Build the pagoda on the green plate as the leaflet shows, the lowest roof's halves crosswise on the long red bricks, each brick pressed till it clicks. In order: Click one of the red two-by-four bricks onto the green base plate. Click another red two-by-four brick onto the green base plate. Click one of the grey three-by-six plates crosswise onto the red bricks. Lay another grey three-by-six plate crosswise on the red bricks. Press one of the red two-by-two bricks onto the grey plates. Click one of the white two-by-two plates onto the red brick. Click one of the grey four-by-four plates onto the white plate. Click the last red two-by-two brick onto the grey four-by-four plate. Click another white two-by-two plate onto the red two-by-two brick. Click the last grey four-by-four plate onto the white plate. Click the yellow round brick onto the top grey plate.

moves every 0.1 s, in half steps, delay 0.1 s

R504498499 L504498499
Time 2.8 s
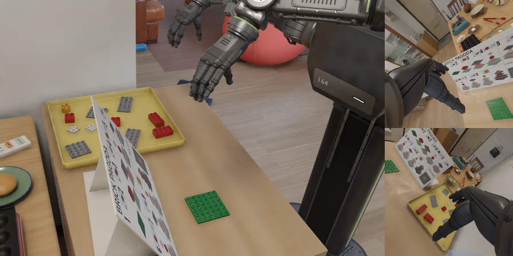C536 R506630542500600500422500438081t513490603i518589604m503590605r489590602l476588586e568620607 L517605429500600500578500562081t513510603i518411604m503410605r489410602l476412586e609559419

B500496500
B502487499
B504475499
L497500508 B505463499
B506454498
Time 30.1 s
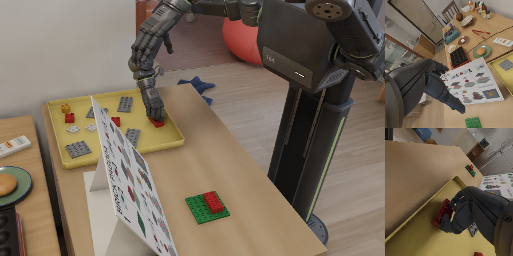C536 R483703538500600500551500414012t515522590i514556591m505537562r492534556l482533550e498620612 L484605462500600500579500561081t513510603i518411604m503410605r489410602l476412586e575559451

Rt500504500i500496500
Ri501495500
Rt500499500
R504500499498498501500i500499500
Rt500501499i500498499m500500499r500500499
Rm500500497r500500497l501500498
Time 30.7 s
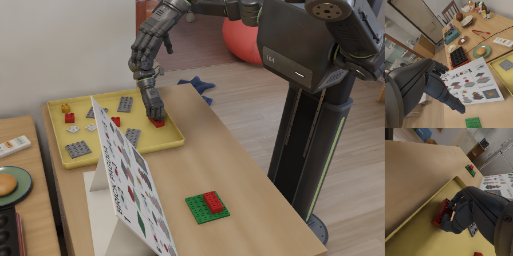C536 R483703538500600500552500414009t515523590i515552591m505537562r492534556l482533550e498620612 L484605462500600500579500561081t513510603i518411604m503410605r489410602l476412586e575559451

R502500499500500500500t500503500
Rm500500497
R502500499r500500498l500500498
Ri500498499m500500498
Rl500501499
hold
R502494499
R502484499
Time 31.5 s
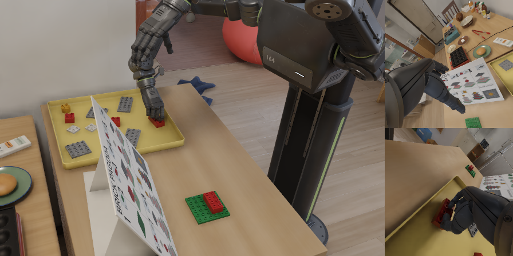C536 R483703538500600500552500415008t514524590i515552591m505537557r492534552l482534546e498620612 L484605462500600500579500561081t513510603i518411604m503410605r489410602l476412586e575559451

R503468497
R504448494500502500500t500502499i500498500
R513444474
R526458439500504500500
R539478404500504500500t500503499i500497499
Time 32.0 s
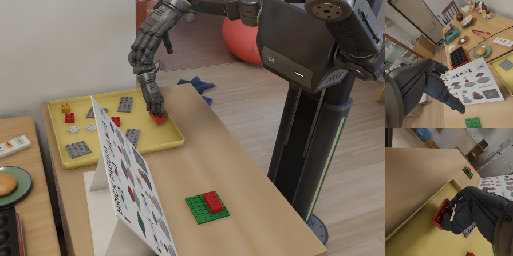C536 R483696537500600500551500414007t514525590i515552591m505537557r492534552l482534547e499617613 L484605462500600500579500561081t513510603i518411604m503410605r489410602l476412586e575559451

R547492382500506500500
R552496371e454518413
R553496369500506500500e455514404
R554496371e460518393
R554498371498506501500e466518387
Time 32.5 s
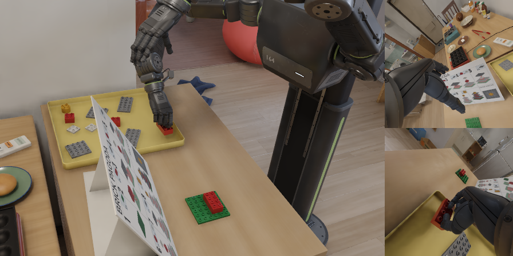C536 R492694513500600500548500412007t514525590i515552592m505537557r492534552l482534547e490621599 L484606462500600500579500561081t513510603i518411604m503410605r489410602l476412586e575558451

R555498368e472516380
R553498369498506501500
R553498369
R553498369498506501500
R553498369
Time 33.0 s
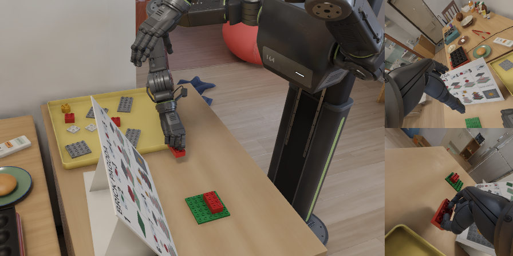C536 R502694485500600501545500411007t514525590i515552592m505537557r492534552l482534547e484624574 L484605462500600500579500561081t513510603i518411604m503410605r489410602l476412586e575558451

R553498369498506501500e515512370
R553498369e525510369
R553498369498506501500e535510367
R551500376498506501500
R547500386499506503500
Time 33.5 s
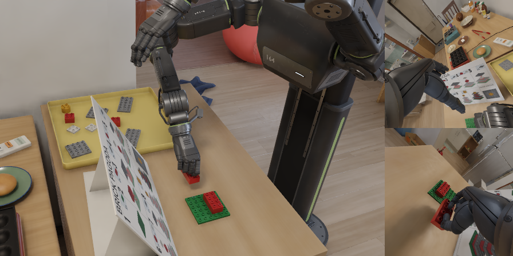C536 R513694457501600500542500409007t514525590i515552592m505537557r492534552l482534547e488627547 L484605462500600500579500561081t513510603i518411604m503410605r489410602l476412586e575558451

R538506409
R526520434498504501500
R516528462
R507526485
R501518497
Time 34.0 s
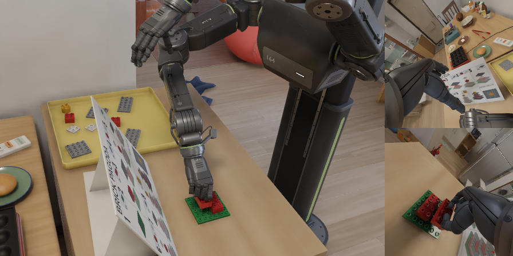C536 R520696439500600500539500408007t514525590i515552592m505537557r492534552l482534547e496630529 L484605462500600500579500561081t513510603i518411604m503410605r489410602l476412586e575558451

R501510502
hold
hold
hold
hold
hold
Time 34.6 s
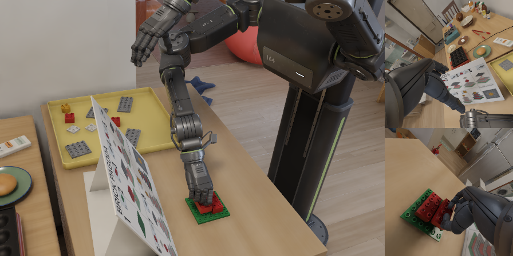C536 R520699438500600499539499408007t514525590i515552592m505537557r492534552l482534547e497632529 L484605462500600500579500561081t513510603i518411604m503410605r489410602l476412586e575558451

R501498502
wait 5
R504502505
R507506506
R507508506
R506508504
R503506503
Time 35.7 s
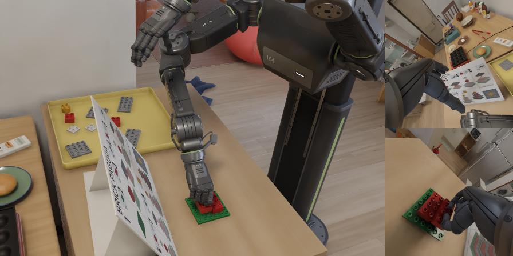C536 R521700439500600499539499408007t514525590i515552592m505537557r492534552l482534547e497633529 L484605462500600500579500561081t513510603i518411604m503410605r489410602l476412586e575558451

R504506500
R504506499
R506508498
R504512499503500501500
R503514501503500503500
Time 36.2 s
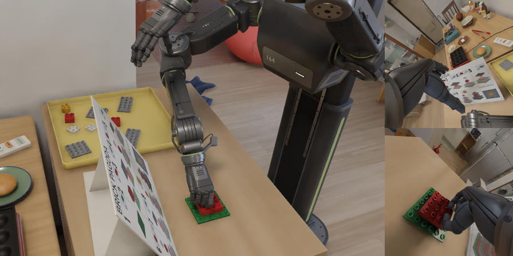C536 R521702438500600499539499408007t514525590i515552591m505537557r492534552l482534547e498634529 L484605462500600500579500561081t513510603i518411604m503410605r489410602l476412586e575558451

R501522502505500502500
R501528502505500502500
R501528502
hold
hold
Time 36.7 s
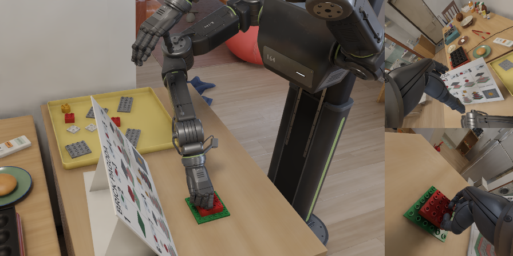C536 R521703439499600502539502408007t514525590i515552590m505537557r492534552l482534547e499634527 L484605463500600500579500561081t513510603i518411604m503410605r489410602l476412586e575558451

hold
R503510501
R503500501e497492499
R503498501t500501500i500499501m500500501
Rt500499500i500502501m500500503r500500502l500499502
Rt500498500i499505501m500500505r500500504l500499503
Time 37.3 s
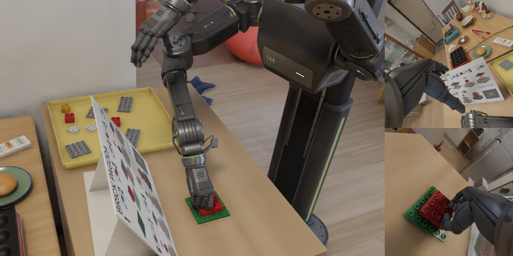C536 R521703438499600502539503408007t514525590i515551591m505537557r492534552l482534547e499633527 L484606462500600500579500561081t513510603i518411604m503410605r489410602l476412586e575559451

Rl500499503
Rt500498501i499505501m500500502
R501498502m500500501
R501490502i500503500
R500482504500502500500
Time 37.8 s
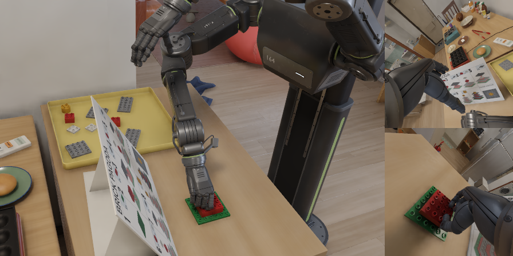C536 R521703439499600502539503408011t514523590i514556591m505537562r492534555l482533550e499633527 L484605462500600500579500561081t513510603i518411604m503410605r489410602l476412586e575558451

R495468515500510500500i500501500
R487462533500520500500i500499500
R470470561500530500500i500498500
R456482587500540500500
R447492603500544500500
